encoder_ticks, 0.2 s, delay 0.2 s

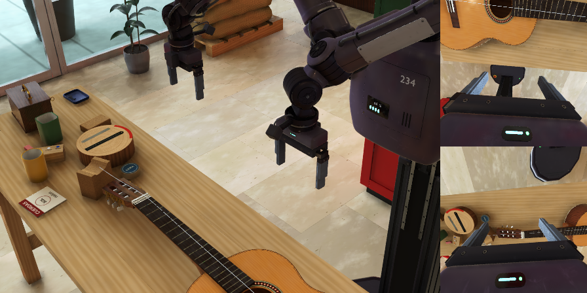R joints 8 135 -16 106 -70 41 104, 354 -503 1136, 0 0 -100, 0 100 0, 110. L joints 155 -5 -128 109 -26 48 -149, 371 -58 1105, 0 0 -100, 0 -100 0, 110. Torso joints 754. Base. Camera 1098 618 1853, -50 -66 -56, -77 63 -5
2137,3585,1865,3258,1251,2514,3232,110,3812,1995,596,3291,1754,2599,348,110,754,0,0,2048

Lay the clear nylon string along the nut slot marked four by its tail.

2140,3586,1866,3262,1250,2514,3235,110,3813,1998,595,3295,1754,2598,347,110,754,25,-92,2110
